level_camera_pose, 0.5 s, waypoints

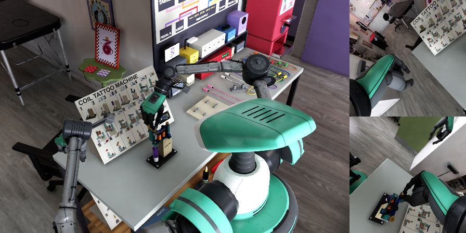R -81 840 934, -1 100 -4, -65 -4 -76, 2, tips 12 34 124, 18 58 125, 7 45 72, -10 41 65, -21 40 57. L -307 751 694, 0 100 0, 61 0 -79, 10, tips 15 -29 124, 15 -64 126, 7 -44 74, -10 -40 66, -21 -39 59. Base. Camera 1950, 0 65 76, 100 0 0
R480710484499600496435496424002t500500500i500500500m500500500r500500500l500500500 L423688423500600500561500421010t500500500i500500500m500500500r500500500l500500500 B500500500

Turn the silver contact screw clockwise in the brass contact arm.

R480710484499600496435496424011t504494500i497507500m500500499r500500499 L423688423500600500561500421009m499501500r500499500
